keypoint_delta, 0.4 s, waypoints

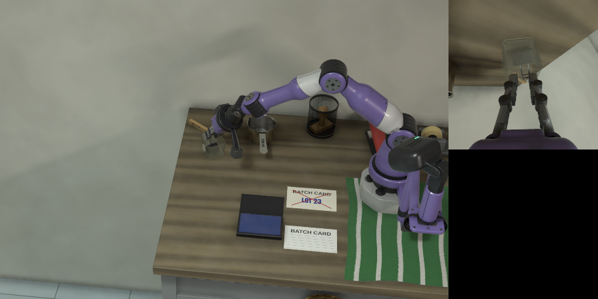R -12 1302 1543, -34 82 46, -89 -13 -44, 17. Camera 1358, 1 66 75, 100 -1 0

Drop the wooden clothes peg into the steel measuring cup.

R502476509496500497498501493
